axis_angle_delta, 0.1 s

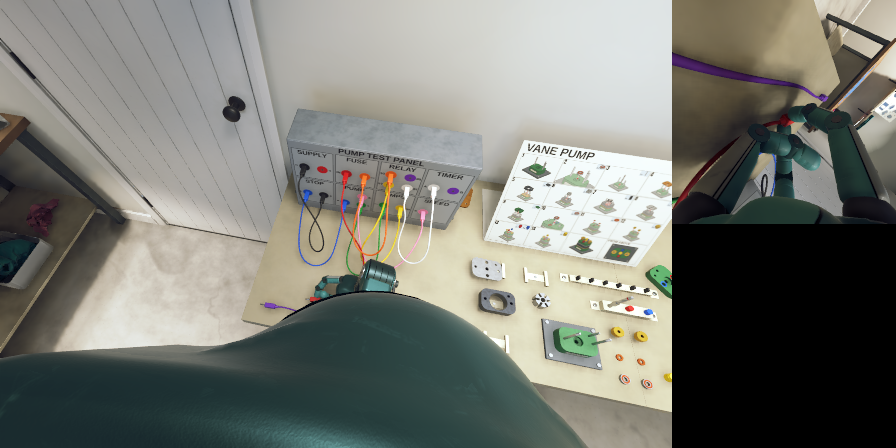R 316 141 862, -17 75 -64, -15 62 77, 20, tips 0 29 104, 13 7 150, -10 6 148. Base. Head 18 61. Camera 93 21 1713, 47 15 -87, 32 -95 0

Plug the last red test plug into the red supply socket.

position: 0.4 -0.2 1.6; rotation: 0.00 0.00 -1.00 3.5; gripper: 0.6; thumb: 0.0 0.0 0.0; index: -1.7 -1.0 -1.1; middle: 1.6 -0.9 -1.1
base: 0.0 0.0 0.0
head: -0.1 0.0
